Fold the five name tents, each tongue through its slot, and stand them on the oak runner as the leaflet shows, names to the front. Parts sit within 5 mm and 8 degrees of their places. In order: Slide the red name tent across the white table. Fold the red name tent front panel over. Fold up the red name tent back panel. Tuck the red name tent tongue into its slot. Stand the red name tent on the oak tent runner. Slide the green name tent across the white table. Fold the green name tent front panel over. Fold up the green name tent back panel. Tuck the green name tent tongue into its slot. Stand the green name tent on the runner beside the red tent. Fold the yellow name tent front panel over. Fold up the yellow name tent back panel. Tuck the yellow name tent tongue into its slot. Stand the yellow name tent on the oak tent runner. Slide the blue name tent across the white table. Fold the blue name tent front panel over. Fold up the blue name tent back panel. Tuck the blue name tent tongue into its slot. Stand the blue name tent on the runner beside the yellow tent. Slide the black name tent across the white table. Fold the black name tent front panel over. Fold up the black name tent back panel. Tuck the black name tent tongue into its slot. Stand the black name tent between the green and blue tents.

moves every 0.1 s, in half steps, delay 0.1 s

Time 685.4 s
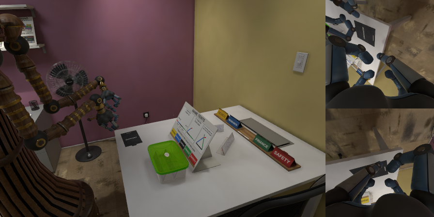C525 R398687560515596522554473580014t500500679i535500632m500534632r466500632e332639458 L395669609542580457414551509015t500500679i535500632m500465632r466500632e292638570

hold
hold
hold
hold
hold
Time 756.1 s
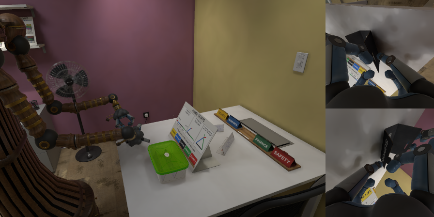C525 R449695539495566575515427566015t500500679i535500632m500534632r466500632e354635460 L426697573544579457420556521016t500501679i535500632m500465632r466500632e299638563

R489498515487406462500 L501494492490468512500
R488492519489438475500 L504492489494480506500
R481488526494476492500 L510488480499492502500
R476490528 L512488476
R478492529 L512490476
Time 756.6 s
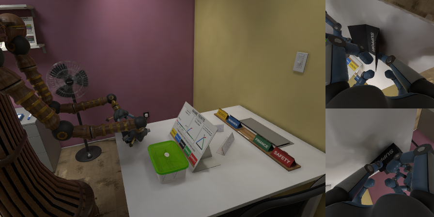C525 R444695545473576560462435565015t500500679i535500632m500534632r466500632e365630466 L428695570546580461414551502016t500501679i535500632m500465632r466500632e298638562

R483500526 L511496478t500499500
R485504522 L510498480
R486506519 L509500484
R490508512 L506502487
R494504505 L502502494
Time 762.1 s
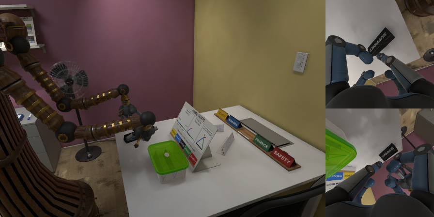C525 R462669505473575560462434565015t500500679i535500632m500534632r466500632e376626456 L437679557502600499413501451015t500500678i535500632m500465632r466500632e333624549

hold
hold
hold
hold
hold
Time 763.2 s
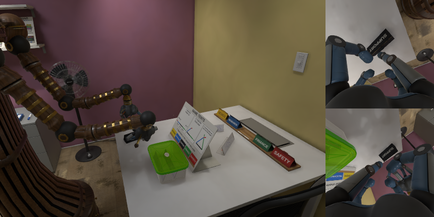C525 R462669505473575560462435565015t500500679i535500632m500534632r466500632e377626456 L437679556500600500413500450040t500520686i540499648m500460648r460500648e333624548

Lt500572491i561501520m500439520r439500520
L497498501t500538490m500463503r463500503
Lt500517493i516500498m500484498r485500498
Lr495500499
Lm500498500
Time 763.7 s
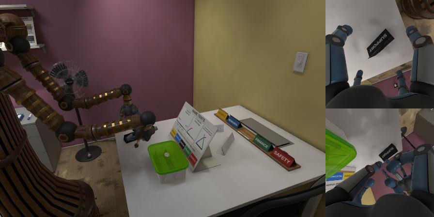C525 R462669505473575560462435565015t500500679i535500632m500534632r466500632e377626456 L437679556500600500413500450195t500607680i609500679m500392679r391500679e333624549

hold
hold
L499510502t500492500i494500500m500506500r506500500
L499524502502498501500t500487500i488500500m500511500r511500500
L499528502t500488500i488500500m500511500r512500500
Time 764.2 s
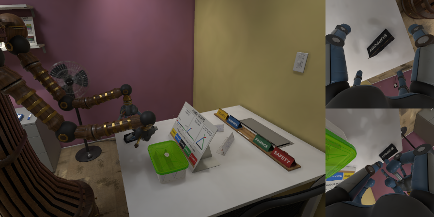C525 R462669505473575560462435565015t500500679i535500632m500534632r466500632e377626456 L437681557500600500414500450190t500604679i606500679m500395679r395500679e333624549

L498526499t500492500i488500500m500511500r512500500
L498522499t500495500i488500500m500511500r512500500
L497522501t500496500i488500500m500511500r512500500
L499518502501498498500t500495500i489500500m500511500r511500500
L497514501t500493500i495500500m500504500r505500500
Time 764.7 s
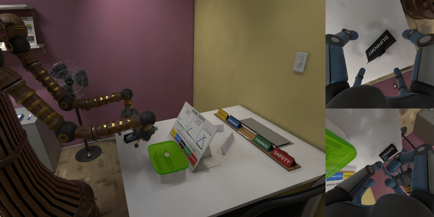C525 R462669505473575560462435565015t500500679i535500632m500534632r466500632e377626456 L437688557500600501414500449159t500591679i586500679m500413679r414500679e333624549

L497514501t500492500i497500500m500504500r503500500
L497514501t500502500i497500500m500502500r503500500
L497512501t500501500i492500500m500508500r508500500
L496512501t500497500i499500500m500502500r501500500
L497512501i499500500m500502500r501500500
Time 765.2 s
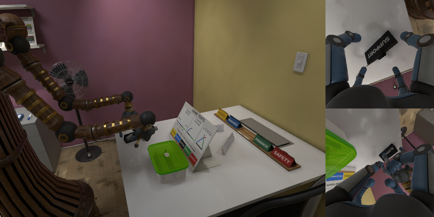C525 R462669505473575560462435565015t500500679i535500632m500534632r466500632e377626456 L437692557500600501414500448146t500587679i578500679m500421679r423500679e333625549

L497510501t500495500i503500500m500498500r497500500
L497506501
hold
hold
Li501500500r499500500
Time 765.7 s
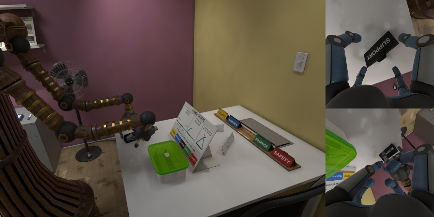C525 R462669505473575560462435565015t500500679i535500632m500534632r466500632e377626456 L437694557500600501414501448141t500581679i580500679m500420679r420500679e332625549

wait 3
L496496501
hold
L497498501
hold
hold
Lt500495500i495500500m500504500r505500500
hold
Li495500500m500504500r505500500
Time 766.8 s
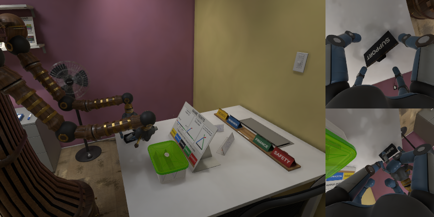C525 R462669505473575560462435565015t500500679i535500632m500534632r466500632e377626456 L437694557500600501414501448137t500578679i578500679m500422679r422500679e332625549

Lt500498500i495500500m500505500r505500500
Lt500498500i495500500m500505500r505500500
Lt500496500m500504500
Lt500497500i496500500m500503500r504500500
Lt500496500i495500500m500505500r505500500
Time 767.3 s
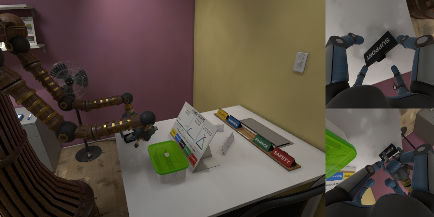C525 R462669505473575560462435565015t500500679i535500632m500534632r466500632e377626456 L437694557500600501414501448128t500574679i572500679m500427679r428500679e332625549

Lt500496500i495500500m500507500r505500500
Lt500495500i496500500r504500500
Li497500500r503500500
Lt500496500i499500500m500505500r501500500
Lt500497500i501500500m500504500r499500500
Li502500500r498500500
Lt500498500m500503500r497500500
Li502500500
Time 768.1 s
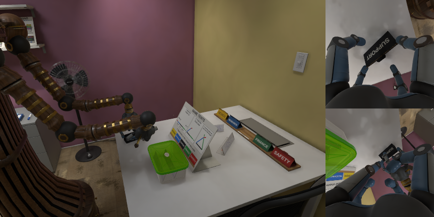C525 R462669505473575560462435565015t500500679i535500632m500534632r466500632e377626456 L437694557500600501414501448126t500573679i567500679m500427679r432500679e332625549

Li502500500
Lm500502499e509492490
Lm500503499e509490478
Lt500497500i498500500m500506500r501500500e512490470
Lm500506500r502500500e512490468
Le512488468
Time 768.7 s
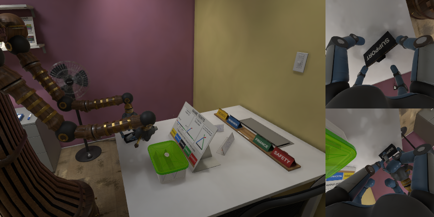C525 R462669505473575560462435565015t500500679i535500632m500534632r466500632e377625456 L437694557500600500414500448126t500573679i568500679m500427679r432500679e333623543

L497498501500500500500m500504500r501500500e513488466
L497498501i501500500r499500500e515486467
Lt500498500m500503500e515484467
Li502500500r498500500e515482465
Lm500502500e515482465
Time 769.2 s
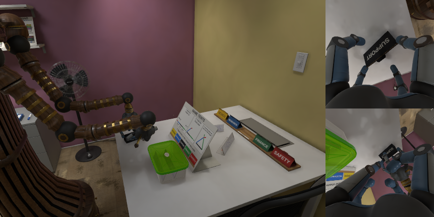C525 R462669505473575560462435565015t500500679i535500632m500534632r466500632e377625456 L437694557500600500414500448126t500573679i567500679m500427679r432500679e335620534

Le517478466
Lt500497500i499500500m500505500r501500500e519476466
Lt500496500i497500500m500506500r503500500e520474464
Lm500507500e522474465
Lm500506500e522470465
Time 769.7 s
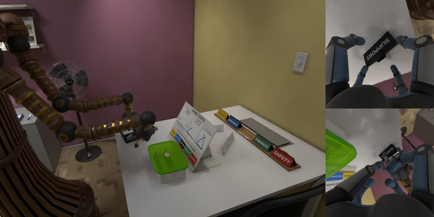C525 R462669505473575560462435565015t500500679i535500632m500534632r466500632e377626456 L437694557500600500414500448126t500573679i567500679m500428679r433500679e338615524

Li501500500m500504500r499500500e523468467
Lt500497500e525466468
Lt500498500i502500500m500503500r498500500e527464469
Li502500500r498500500e528462471
Lt500498499e527460473
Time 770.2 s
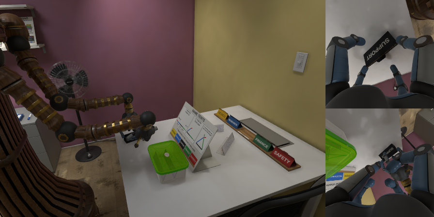C525 R462669505473575560462435565015t500500679i535500632m500534632r466500632e377625456 L437694557500600500414500448126t500573679i567500679m500427679r433500679e343606514

Lm500502499e529458476
Lm500504500e530456478
Lr501500500e531458482
Lm500503500r500501500
hold
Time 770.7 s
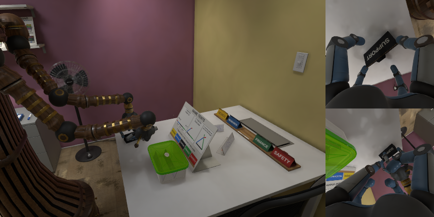C525 R462669505473575560462435565015t500500679i535500632m500534632r466500632e377625456 L437694557500600500414500448127t500573679i568500679m500427679r432500679e349596507

Lr499500500
hold
hold
L496472499e507486492
L496442499e507478479
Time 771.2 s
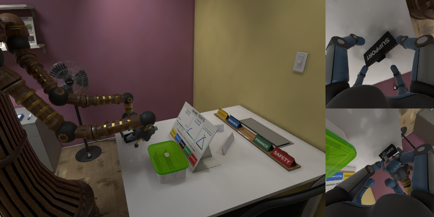C525 R462669505473575560462435565015t500500679i535500632m500534632r466500632e376625456 L437694557500600500414500448127t500573679i568500679m500427679r431500679e349596506

L498420499e507472477
L497410503e509468478
L488404517e512470483
L480408538r501500500e515474492
L466436567500498500500e516488509
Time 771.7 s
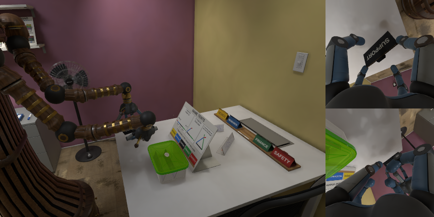C525 R462669505473575560462435565015t500500679i535500632m500534632r466500632e377626456 L435670559501600500414501448127t500573679i568500679m500427679r431500679e350588499

L454468590e516506528
L446490604e516516541
L445496606e519516546
L446498603r499500500e520516548
L446500603501498503500e519516552
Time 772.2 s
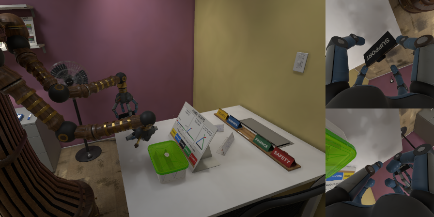C525 R462669505473575560462435565015t500500679i535500632m500534632r466500632e377626456 L423664585501600500415501448127t500573679i568500679m500427679r432500679e353592508

L446498603e520516557
L446498603e519516560
L446500603e520514563
L446498603r501500500e521510567
L446498603m500504500e517510571
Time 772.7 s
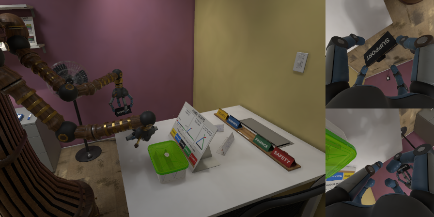C525 R462669505473575560462435565015t500500679i535500632m500534632r466500632e376626456 L409664614500600500415500447127t500573679i568500679m500427679r431500679e359596524

L446498603501498498500e516510574
L445500602e516508576
L446498603e514506580
L446498603502498501500m500503500r499500500e513502584
L446498603e511500585
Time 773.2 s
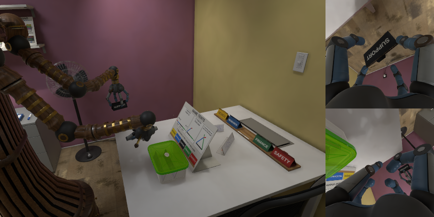C525 R462669505473575560462435565015t500500679i535500632m500534632r466500632e376625456 L396664642500600500415500447127t500573679i568500679m500427679r432500679e363598546

L447498601e508498588
L447498601e503496589
L445498600e501494590
L447498601e498492594
L447498601r501500500e493488594
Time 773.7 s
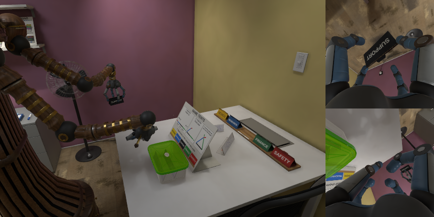C525 R462669505473576560462435565015t500500679i535500632m500534632r466500632e376626456 L382664671500600500416500446127t500573679i568500679m500427679r431500679e364596571

L447498601503498499500e490484598
L447498601e486482598
L447498601e479480598
L447496601e475478599
L451496594e471476591
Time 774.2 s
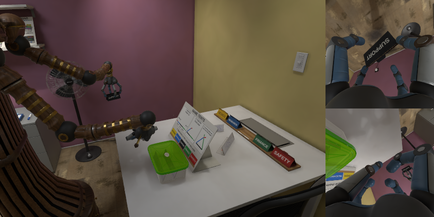C525 R462669505473576560462435565015t500500679i535500632m500534632r466500632e376626456 L368664700500600500416500446127t500573679i568500679m500427679r432500679e360591599

L470496555r499500500
L493496517
hold
L502496494
hold
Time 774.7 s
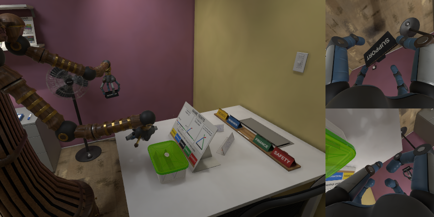C525 R462669505473576560462435566015t500500679i535500632m500534632r466500632e376625456 L363663711500600500416501445127t500573679i568500679m500427679r431500679e358589606

hold
L499498496r501500500
hold
L499498496
hold
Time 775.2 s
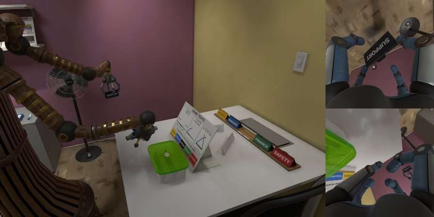C525 R462669505473576560462435566015t500500679i535500632m500534632r466500632e376625456 L363663710500600501416501445127t500573679i568500679m500427679r432500679e358589605

hold
Lr499500500
B501503498
B504510491
B510520481
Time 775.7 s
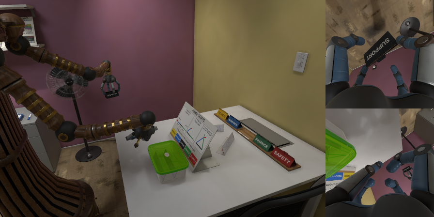C525 R462669505474575560463435566015t500500679i535500632m500534632r466500632e376625457 L365663711501600501416501446127t500573679i568500679m500427679r431500679e359589606

B515531472
Lr501500500 B519540464
B523547458
B526552453
B528555449
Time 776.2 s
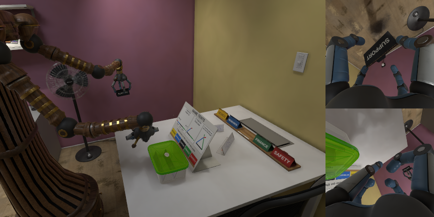C525 R464669504483576563473435571015t500500679i535500632m500534632r466500632e372625469 L398664722501600501409501459127t500573679i568500679m500427679r432500679e377589619

B529556448
B528556449
Lr499500500 B526552452
B524547456
B520541463
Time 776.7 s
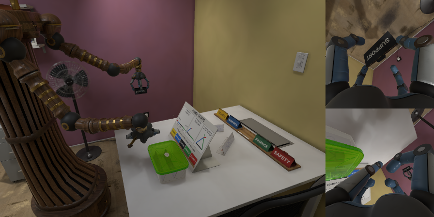C525 R467669503495576565487435575015t500500679i535500632m500534632r466500632e370625485 L443664729501600500403501477127t500573679i568500679m500427679r431500679e403589632

B515532470
B511522479
B506512489
R498498496 Lr501500500 B501506495
B499509492
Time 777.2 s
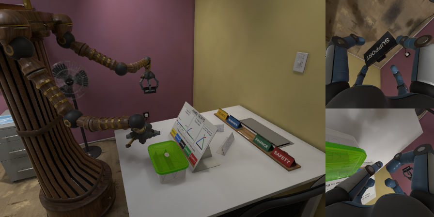C525 R468669501500576566492435575015t500500679i535500632m500534632r466500632e369625491 L460664729500600500401500484127t500573679i568500679m500427679r431500679e413589634

B500519484
L500502504 B501530475
B502540468
Lr499500500 B502548461
B503553456
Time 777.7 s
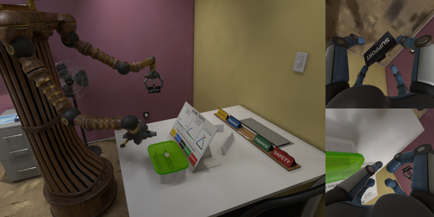C525 R461669502507576565500435576015t500500679i535500632m500534632r466500632e363625501 L478664729501600500400501494127t500573679i568500679m500427679r432500679e421589641

B503556453
B503558451
B503558450
Lr501500500 B504557452
B503553455
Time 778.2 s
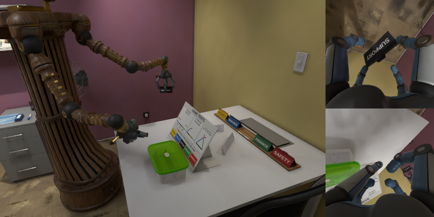C525 R451669504519576563514435574015t500500679i535500632m500534632r466500632e354625522 L509664724501600500401501513127t500573679i568500679m500427679r431500679e437589648

B502548459
B502541465
B501532473
B501522481
Lr499500500 B500513489
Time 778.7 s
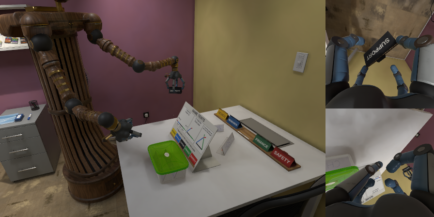C525 R445669507526576560523435572015t500500679i535500632m500534632r466500632e350625536 L529664718501600500403501525127t500573679i568500679m500427679r432500679e448589650

B500506495
Li501500500 B502508493
B504518484
B506529475
Li499500500m500504499r501500500 B509539468
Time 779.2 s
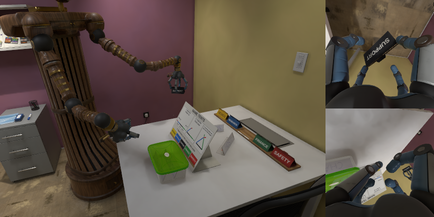C525 R442669506530575559527434571015t500500679i535500632m500534632r466500632e350625541 L538663712501600500405501530127t500573679i569500679m500427679r431500679e454589650

Lt500497500 B511547461
B513552456
B514555452
Lt500498500m500503500 B514558449
Li501500500r499500500 B514558449
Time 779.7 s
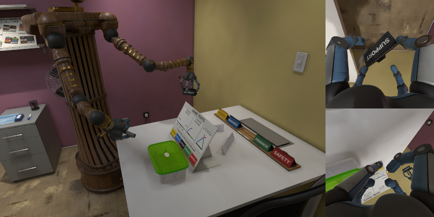C525 R439669509539576553539435565015t500500679i535500632m500534632r466500632e354625559 L569664695501600500411501546126t500573679i568500679m500427678r432500679e475589648

B514556451
Lm500502500 B513553454
B512549458
Lm500503500r501500500 B510542464
Lt500497500i499500500m500504500 B508533471
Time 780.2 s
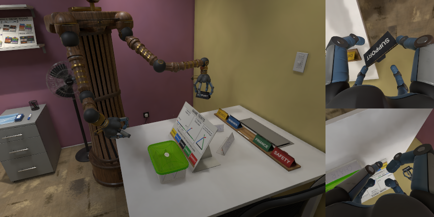C525 R435669511547576545549435558015t500500679i535500632m500534632r466500632e360625575 L595664673501600500421501561127t500573679i569500679m500427679r431500679e494589643

B505523479
B503513488
Lt500498500m500503500 B501506495
Li501500500r499500500 B502508493
B506516485
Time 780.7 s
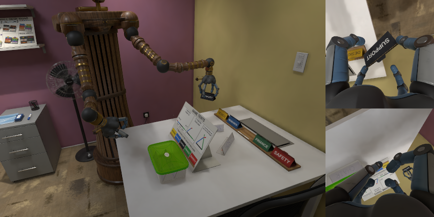C525 R433669512550575543552435555015t500500679i535500632m500534632r466500632e362625579 L601663665501600500424501565127t500573679i568500679m500427679r432500679e500589640

B510527477
B514536469
B517544462
Li499500500m500504500r501500500 B520550456
B522554452
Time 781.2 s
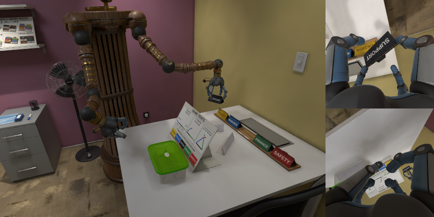C525 R433669511555576536559435548015t500500679i535500632m500534632r466500632e370625587 L619664642501600500433501574127t500573679i569500679m500427679r431500679e515589630

B524556448
B524558447
Lm500503500 B524559447
Li501500500r499500500 B524557448
B522553451
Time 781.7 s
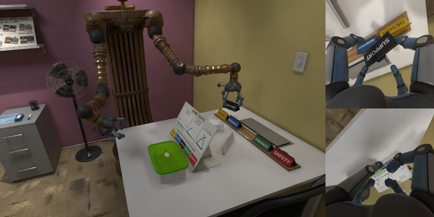C525 R431669511561576524567435535015t500500679i535500632m500534632r466500632e385625598 L640664601501600499449501586127t500573679i568500679m500427679r432500679e535589610

Lm500502500 B519548456
Lm500503500 B517542462
Li499500500m500504500r501500500 B514535469
Lt500497500 B510527476
B506517484
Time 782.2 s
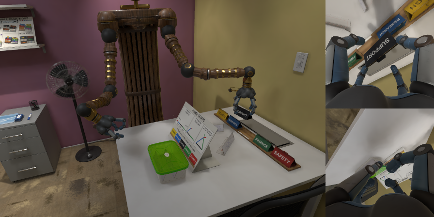C525 R430669510564576516571435526015t500500679i535500632m500534632r466500632e396625603 L649664571500600500461500592126t500573679i568500679m500427679r432500679e546589595

B503508493
Lt500498500m500503500 B503509492
Li501500500r499500500 B507520482
B512532471
B513535469
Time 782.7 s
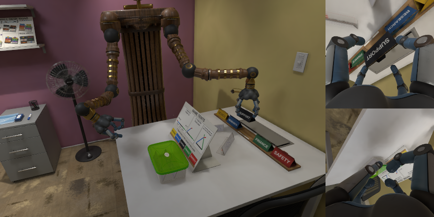C525 R427669511565575511572434521015t500500679i535500632m500534632r466500632e401625605 L649662557501600499467501594127t500573679i568500679m500427679r432500679e550589587

B511528476
B505514489
Li499500500m500504500r501500500
hold
hold
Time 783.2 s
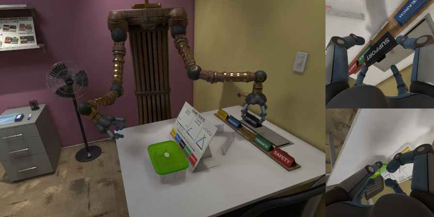C525 R428669511565576509574435518015t500500679i535500632m500534632r466500632e405625607 L652663547501600499471501596126t500573679i568500679m500427679r432500679e553589582

hold
Lm500503500
Li501500500r499500500
hold
hold
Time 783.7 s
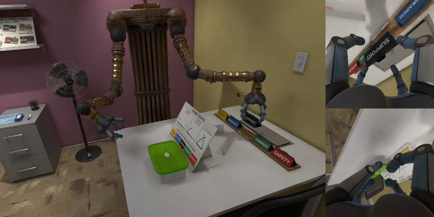C525 R429669510565576509574435518015t500500679i535500632m500534632r466500632e405625606 L653664547500600499471501596127t500573679i568500679m500427679r432500679e554589582

hold
L509524536500496500500
L519550564500494500500i499500500m500504500r501500500
L515538548t500497500
L506510516
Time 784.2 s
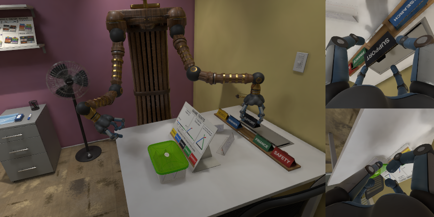C525 R428669511565576509574435518015t500500679i535500632m500534632r466500632e405625606 L655671556500600499469501595126t500573679i568500679m500427679r432500679e555593585

hold
L498498502500498498500t500498500
L498496502m500503500r499500500
L498496502500500500500i501500500
L496504500m500502500
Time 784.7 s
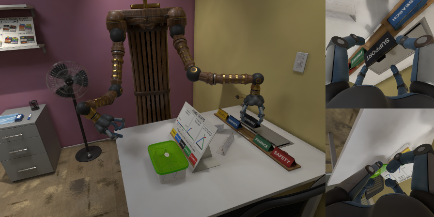C525 R428669511565576509574435518015t500500679i535500632m500534632r466500632e405625606 L656671556501600499468501595127t500573679i568500679m500427679r432500679e555594586

L486532494
L476562490m500503500e490518512
L480574494500502498500t500497500i499500500m500505500r501500500e496520514
L490568498i498500500r502500500e506516516
L496540502
